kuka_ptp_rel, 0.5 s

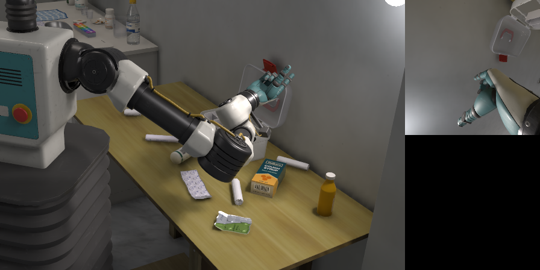R joints -14 61 96 -66 -47 -25, 461 -571 386, 38 -59 71, 86 -6 -51, 72, tips 15 -12 123, 15 106 124, 6 44 74, -10 40 66, -21 39 60. Torso joints 364. Camera -1107 -666 965, 87 19 -46, 23 -97 4

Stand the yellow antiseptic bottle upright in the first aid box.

PTP_REL {A1 3.02, A2 -6.23, A3 -2.27, A4 21.42, A5 -9.52, A6 20.37}
GRIP(71.7)
